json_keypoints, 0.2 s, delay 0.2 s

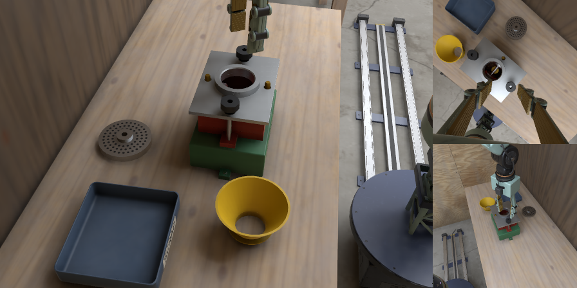R 635 210 1063, 0 2 -100, 53 -85 -2, 78. Camera 543 1009 1555, 13 -69 -72, -98 -19 1
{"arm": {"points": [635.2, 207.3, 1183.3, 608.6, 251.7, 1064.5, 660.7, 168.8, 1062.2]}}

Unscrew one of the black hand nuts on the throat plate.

{"arm": {"points": [638.8, 188.7, 1171.4, 621.5, 220.4, 1051.4, 656.2, 156.8, 1051.5]}}
